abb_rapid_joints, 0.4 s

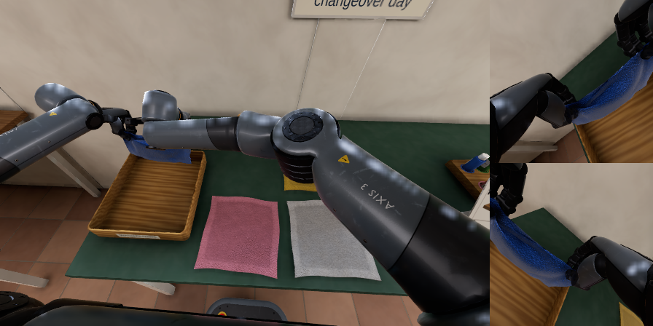R joints 95 -7 -93 51 62 -63 84, 608 263 165, 0 1 -100, 100 10 0, 0, tips 18 44 120, 25 60 124, 6 60 125, -13 55 121. L joints 18 81 -23 102 67 -52 23, 600 442 175, 0 0 -100, -100 5 0, 3, tips 17 -40 122, 25 -59 125, 6 -59 125, -13 -52 121. Torso joints 698. Base. Head 4 50. Camera 127 6 628, 64 5 -77, 7 -100 0
T_ROB_R: MoveAbsJ [95.1,-6.9,-92.6,51.3,62.2,-63.4,84.2], vmax, fine, tool0;
T_ROB_R: g_MoveTo 0.0;
T_ROB_R: Set_thumb [17.8,43.9,120.3];
T_ROB_R: Set_index [24.7,60.0,124.4];
T_ROB_R: Set_middle [5.6,60.4,124.6];
T_ROB_R: Set_ring [-13.3,54.9,121.4];
T_ROB_L: MoveAbsJ [18.4,80.7,-22.6,102.1,67.5,-52.4,23.2], vmax, fine, tool0;
T_ROB_L: g_MoveTo 2.7;
T_ROB_L: Set_thumb [17.1,-39.7,121.7];
T_ROB_L: Set_index [24.6,-58.8,125.0];
T_ROB_L: Set_middle [5.6,-58.9,125.4];
T_ROB_L: Set_ring [-13.0,-51.5,120.8];
Set_torso [697.7];
Set_base [0.0,0.0,0.0];
Set_head [4.1,50.0];

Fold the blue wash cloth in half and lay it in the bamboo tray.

T_ROB_R: MoveAbsJ [95.1,-6.9,-92.6,51.4,62.2,-63.4,84.2], vmax, fine, tool0;
T_ROB_R: Set_thumb [21.0,65.5,109.4];
T_ROB_R: Set_index [23.7,42.3,117.2];
T_ROB_R: Set_middle [5.6,50.8,120.0];
T_ROB_R: Set_ring [-13.5,55.4,121.3];
T_ROB_L: g_MoveTo 0.0;
T_ROB_L: Set_thumb [20.6,-66.7,108.6];
T_ROB_L: Set_index [22.6,-38.6,116.3];
T_ROB_L: Set_middle [5.6,-47.1,119.9];
T_ROB_L: Set_ring [-13.0,-51.2,120.7];
Set_base [-0.1,0.0,0.0];
Set_head [4.2,50.0];
